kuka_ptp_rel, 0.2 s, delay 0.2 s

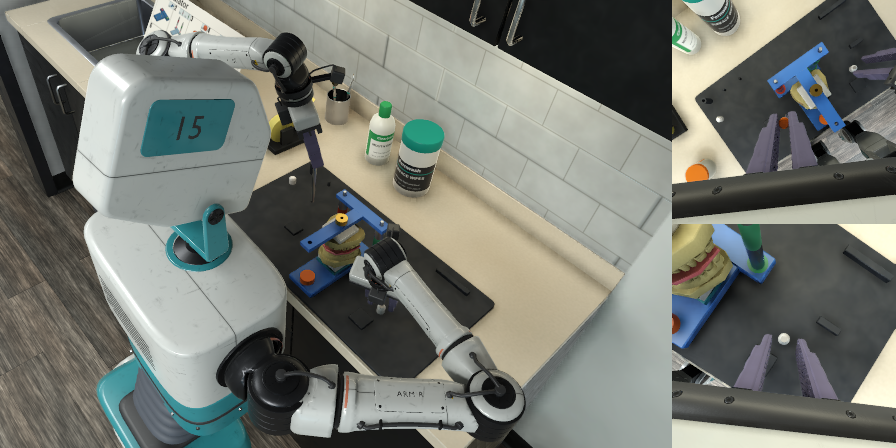R joints 89 44 -88 126 -107 80 55, 427 -106 60, 30 16 -94, 47 -88 0, 36. L joints 124 42 -85 107 -69 97 44, 426 148 290, 26 -10 -96, -41 -91 -1, 14. Torso joints 375. Base. Camera -187 -547 1073, 49 49 -73, 76 -64 9

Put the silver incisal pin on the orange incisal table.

L: PTP_REL {A1 1.60, A2 -4.52, A3 1.62, A4 1.47, A5 2.45, A6 -1.01, A7 5.95}
L: GRIP(9.6)
